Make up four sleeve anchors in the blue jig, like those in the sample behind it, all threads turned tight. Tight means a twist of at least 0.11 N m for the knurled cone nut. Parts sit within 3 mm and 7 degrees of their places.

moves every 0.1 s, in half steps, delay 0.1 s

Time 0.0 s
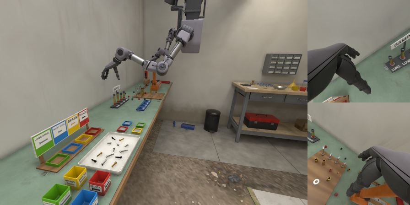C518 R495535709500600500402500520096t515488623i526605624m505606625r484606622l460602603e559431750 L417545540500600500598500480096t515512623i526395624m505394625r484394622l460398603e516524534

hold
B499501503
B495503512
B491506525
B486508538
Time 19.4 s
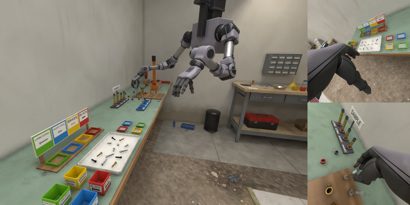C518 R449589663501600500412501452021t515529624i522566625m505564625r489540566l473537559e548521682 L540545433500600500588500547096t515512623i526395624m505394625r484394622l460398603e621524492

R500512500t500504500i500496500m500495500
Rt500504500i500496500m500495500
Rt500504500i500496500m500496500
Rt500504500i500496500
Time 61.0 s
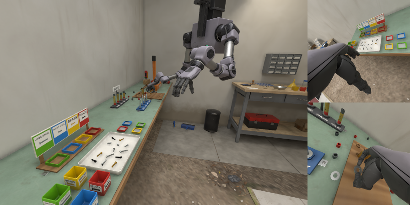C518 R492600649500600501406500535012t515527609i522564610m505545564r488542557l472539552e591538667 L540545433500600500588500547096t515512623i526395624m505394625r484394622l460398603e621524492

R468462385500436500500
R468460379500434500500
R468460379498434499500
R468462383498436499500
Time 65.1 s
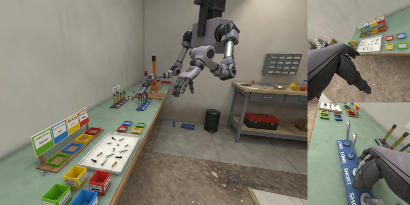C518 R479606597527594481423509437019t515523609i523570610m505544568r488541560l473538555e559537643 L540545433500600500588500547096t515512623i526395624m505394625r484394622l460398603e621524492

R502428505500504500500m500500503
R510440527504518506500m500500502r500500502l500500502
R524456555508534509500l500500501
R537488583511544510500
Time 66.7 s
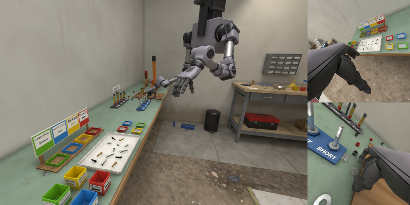C518 R495613640501600500402501520024t515519609i523573610m505543574r489540566l473538559e593540659 L540545433500600500588500547096t515512623i526395624m505394625r484394622l460398603e621524492

hold
hold
R502512501
R502524501
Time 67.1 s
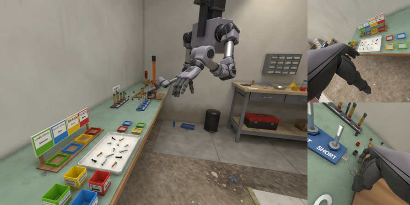C518 R495613640500600500402500520024t515519609i523573610m505543574r489540566l473538559e593540659 L540545433500600500588500547096t515512623i526395624m505394625r484394622l460398603e621524492

R500528500
R498524499
R500514500
hold
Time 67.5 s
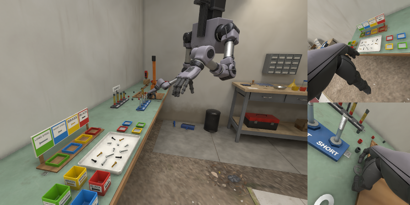C518 R495618640500600500402500520024t515519609i523573610m505543574r489540566l473538559e591540657 L540545433500600500588500547096t515512623i526395624m505394625r484394622l460398603e621524492

hold
Rt501504500i500497500
Rt500508500i499494500
Rt500511500i499490500
Rt500502500i500500501
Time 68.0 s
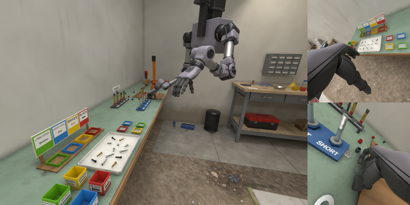C518 R495619640500600500402500520020t516522608i523570609m505543574r489540566l473538559e591540657 L540545433500600500588500547096t515512623i526395624m505394625r484394622l460398603e621524492

Rt500501500i500499500m500500498r500500498l500500499
R502504501t501501499i500499499m500500497r500500497l500500497
Rt501502500m500500497r500500497
R502502501t501503500i500497500m500500497r500500497l500500498
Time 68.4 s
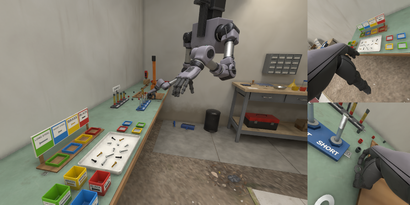C518 R495619640500600500402500520013t515526607i523566608m505543572r489540564l473538558e591541657 L540545433500600500588500547096t515512623i526395624m505394625r484394622l460398603e621524492

R502498501t500503500m500500497r500500497l500500498
R502492501m500500497r500500497l500500498
R500484500i500496499m500500497r500501497l500500498
R498474499m500500497l500501498
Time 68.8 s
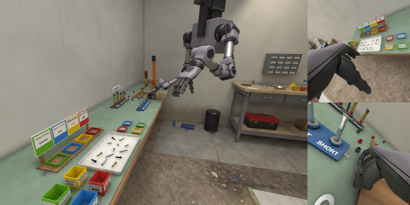C518 R495618640500600500402500520013t515527608i523566609m505544568r489540560l473538555e592540657 L540545433500600500588500547096t515512623i526395624m505394625r484394622l460398603e621524492

R500454500t501504499m500501498r500501499
R499428502r500501500
R499412502
R498410499i500496499r500501499l500501499
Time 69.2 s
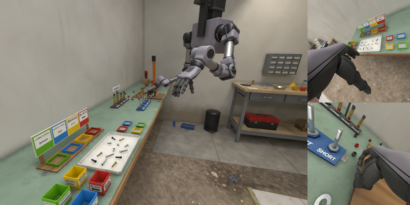C518 R495608640500600500402500520013t515527608i523566609m505544565r488541558l473539553e594540660 L540545433500600500588500547096t515512623i526395624m505394625r484394622l460398603e621524492

R501422498i500496498m500500499
R500444500
R500470500
R500488500
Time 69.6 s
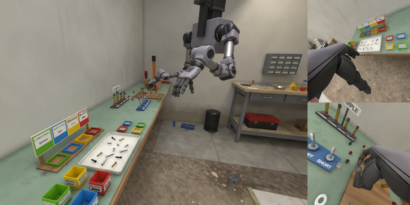C518 R495592640500600500402500520013t515527608i523565609m505544565r488542557l472539552e595538664 L540545433500600500588500547096t515512623i526395624m505394625r484394622l460398603e621524492

R500498500
hold
hold
B503501500
B513505500
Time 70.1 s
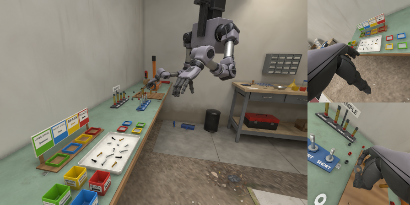C518 R495590640500600500402500520013t515527608i523565609m505544565r488542557l472540552e595538665 L540545433500600500588500547096t515512623i526395624m505394625r484394622l460398603e621524492

B526511501
B538517502
B547521502
B553524502
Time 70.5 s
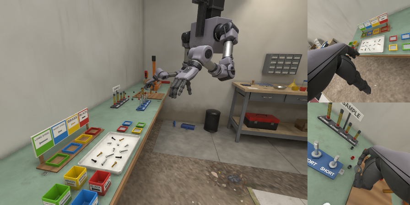C518 R488590631500600500402500520013t515527608i523565609m505544565r488542557l472540552e588538656 L534545425500600500588500547096t515512623i526395624m505394625r484394622l460398603e615524484

B556525502
B554523502
B549521502
B539517502
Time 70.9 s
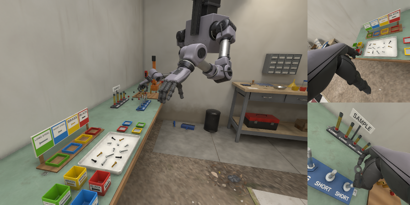C518 R472590610500600500402500519013t515527608i523565609m505544565r488542557l472540552e572538636 L519545404500600500588500547096t515512623i526395624m505394625r484394622l460398603e599524463

B527512501
B515507500
hold
hold
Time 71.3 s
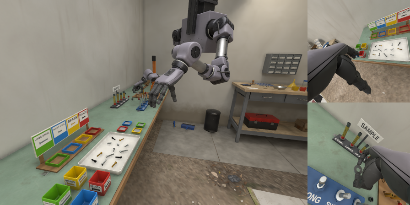C518 R462590598500600500402500519013t515527608i523565609m505544565r488542557l472540552e563538624 L510544392500600500588500548096t515512623i526395624m505394625r484394622l460398603e591524452

hold
hold
hold
hold
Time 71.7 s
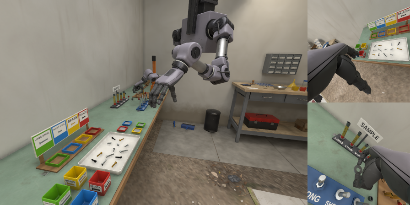C518 R463590599500600500402500519013t515527608i523565609m505544564r488542557l472540552e563538625 L511545393500600500588500548096t515512623i526395624m505394625r484394622l460398603e591524452

R501492503500496500500
R504484501500488500500
R505472498500476500500
R508464488500464500500
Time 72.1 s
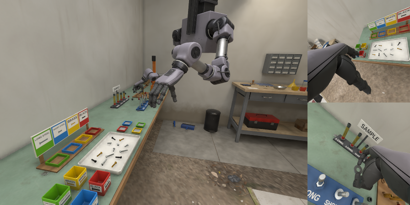C518 R463588599500600500401500515013t515527608i523565609m505544564r488542557l472540552e563538627 L511545393500600500588500548096t515512623i526395624m505394625r484394622l460398603e591524452

R515464474500454500500
R523468459498446499500
R525474452498442499500
R528480448500442500500
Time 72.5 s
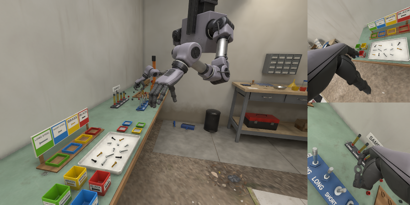C518 R467581593500600500402500483013t515527608i523565609m505544564r488542557l472540552e564535633 L511545393500600500588500548096t515512623i526395624m505394625r484394622l460398603e591524452

R529488447500442500500
R528496448498444499500
R520510460498450499500
R513524475499460497500
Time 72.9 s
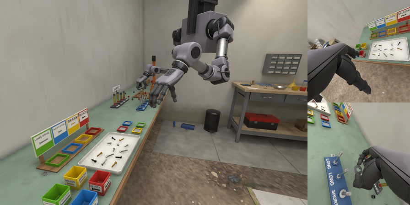C518 R473578583499600501418500443013t515527608i523565609m505544564r488542557l472540552e565536633 L511545393500600500588500548096t515512623i526395624m505394625r484394622l460398603e591524452

R506526487499472497500
R501518496498482499500
R500510500
R500506500500498500500
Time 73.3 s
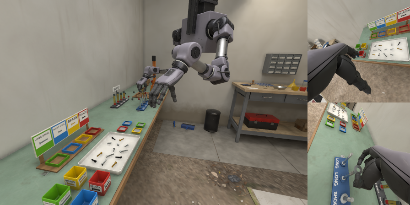C518 R474583579500600500433500426013t515527608i523565609m505544564r488542557l472540552e562535633 L511545393500600500588500548096t515512623i526395624m505394625r484394622l460398603e591524452

hold
hold
hold
hold
hold
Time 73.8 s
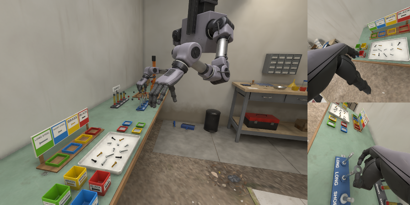C518 R475584579500600500433500425013t515527608i523565609m505544564r488542557l472540552e562535633 L511545393500600500588500548096t515512623i526395624m505394625r484394622l460398603e591524452

R500508500
R501514503501500498500
R502516501
R500518500499500497500
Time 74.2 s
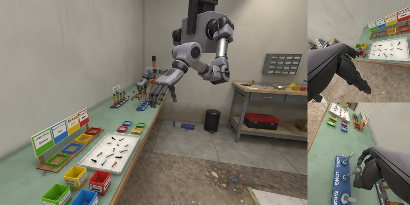C518 R475585579501600500433501425013t515527608i523565609m505544564r488542557l472540552e562536633 L511545393500600500588500548096t515512623i526395624m505394625r484394622l460398603e591524452

R500520500496500492500
R499522502493500485500
R497532503487500476500
R495546502481500468500
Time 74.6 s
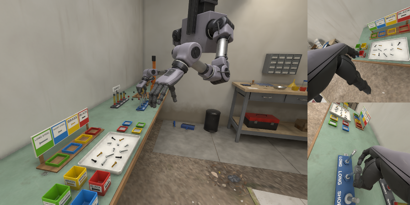C518 R475590579509599496434503425013t515527608i523565609m505544564r488542557l472540552e559536634 L511545393500600500588500548096t515512623i526395624m505394625r484394622l460398603e591524452

R495554502478500465500
R495558502480500466500
R497558501488500479500
R500558500
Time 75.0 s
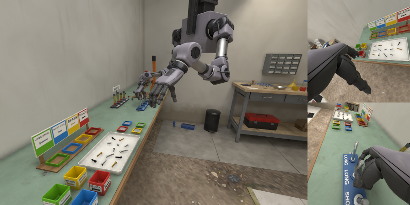C518 R475602579533593483435509424013t515527608i523565609m505544564r488542557l472540552e548534636 L511545393500600500588500548096t515512623i526395624m505394625r484394622l460398603e591524452

R503552499
R502540501
R500526500
R500514500
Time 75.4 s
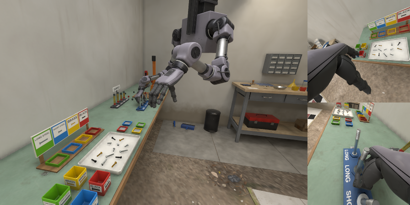C518 R475612579534592482435509424013t515527608i523565609m505544564r488542557l472540552e545536631 L511545393500600500588500548096t515512623i526395624m505394625r484394622l460398603e591524452

hold
hold
hold
hold
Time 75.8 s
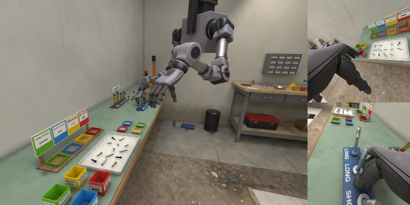C518 R475613579534592482435509424012t515527608i523565609m505544564r488542557l472540552e545537630 L511545393500600500588500548096t515512623i526395624m505394625r484394622l460398603e591524452

hold
Rt500503499i500498500
R500498500t500501500i500499500
R500496500t500499500i500501500
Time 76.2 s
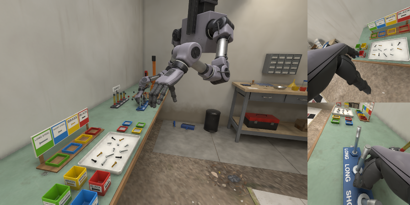C518 R475613579534592482435509424012t515527608i523565609m505544564r488542557l472540552e545537630 L511545393500600500588500548096t515512623i526395624m505394625r484394622l460398603e591524452

R499494502
R500484500t500498500i500502500
R500470500t500495500i500505500m500499504r500499504l500499503
R500450500t500493500i500507500m500500506r500499505l500499504
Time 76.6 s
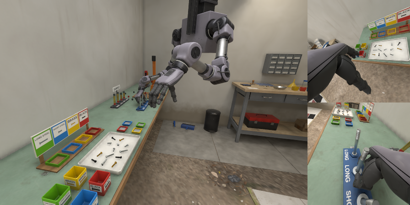C518 R475610579533592482435509424014t515526608i523567609m505544565r488542557l472539552e545536631 L511545393500600500588500548096t515512623i526395624m505394625r484394622l460398603e591524452

R500432500m500500506r500499506l500499505
R500424500m500500505r500499505l500499504
R500426500m500499504
R500428500500504500500
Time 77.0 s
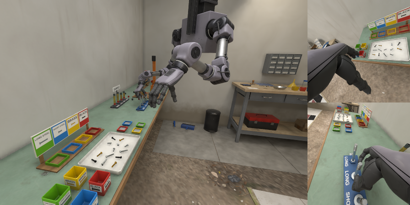C518 R475596579533593482435509424023t515520608i523573609m505544572r489540565l473538558e546533637 L511545393500600500588500548096t515512623i526395624m505394625r484394622l460398603e591524452

R502432505500512500500m500500501l500500501
R518448521503528503500
R535468540506544506500
R550500551508554509500
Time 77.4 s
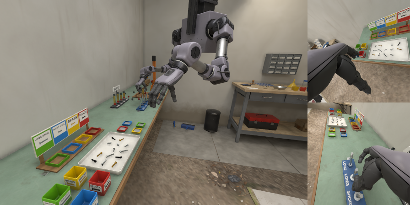C518 R477583582528594479424509435024t515519608i523573609m505543574r489540566l473538559e549528648 L511545393500600500588500548096t515512623i526395624m505394625r484394622l460398603e591524452

R554524557508556509500
R556534559510556508500
R558536560512556508500
R556536559513556506500
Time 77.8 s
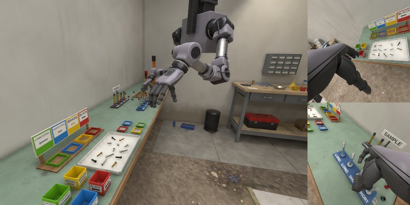C518 R488587594513596477404507472024t515519608i523573609m505543574r489540566l473538559e571522653 L511545393500600500588500548096t515512623i526395624m505394625r484394622l460398603e591524452

R556538559513558505500
R556538559514558503500
R558540560515558501500
R556538559515556501500
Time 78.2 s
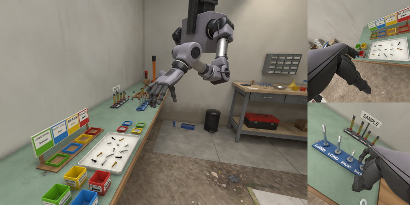C518 R499594607502598482401505515024t515519608i523573609m505543574r489540566l473538559e591520646 L511545393500600500588500548096t515512623i526395624m505394625r484394622l460398603e591524452

R556538559515558499500
R554538557514558496500
R551538556514556496500
R540546543512552496500
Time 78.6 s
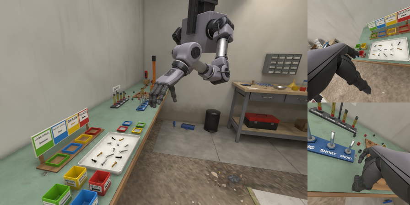C518 R511602620498600493416502555024t515519608i523573609m505543574r489540566l473538559e601519638 L511545393500600500588500548096t515512623i526395624m505394625r484394622l460398603e591524452

R528550531510544495500
R513540513506532496500
R505526504503520497500
R502516501503510497500
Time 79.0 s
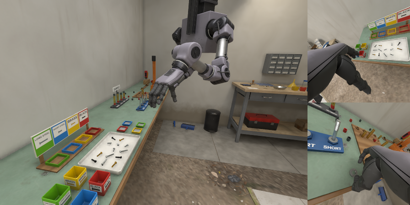C518 R516611626499600499436500576024t515519608i523573609m505543574r489540566l473538559e600523632 L511545393500600500588500548096t515512623i526395624m505394625r484394622l460398603e591524452

R500510500
hold
hold
R500500500
hold
